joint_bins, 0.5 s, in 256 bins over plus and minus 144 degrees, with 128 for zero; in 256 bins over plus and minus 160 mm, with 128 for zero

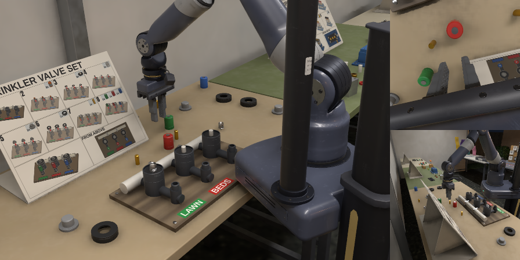R joints -31 47 82 0 51 4, 481 250 91, 0 0 -100, -45 89 0, 25. Torso joints 541. Base. Camera -694 640 646, 82 -36 -44, -42 -91 -5

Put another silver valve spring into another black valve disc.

135 139 108 128 137 121 57 128 128 128 128
